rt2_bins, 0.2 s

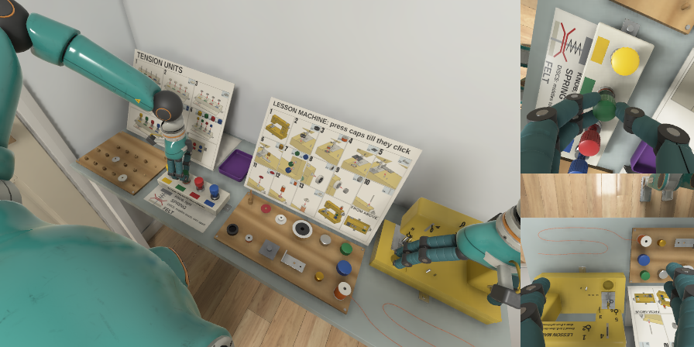R 356 -466 245, 0 0 -100, 0 100 0, 126, tips 0 -75 146, 12 74 147, -12 74 147. L 443 179 69, -1 0 -100, 97 26 -1, 14, tips 0 15 145, 12 -15 146, -12 -16 146. Base. Camera 78 -225 656, 61 25 -75, 44 -90 6

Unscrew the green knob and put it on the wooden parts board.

0 128 128 128 128 128 128 0 128 128 128 128 128 128 128 128 128 128 128 128 128 128 208 255 128 128 128 128 128 128 128 128 128 128 128 128
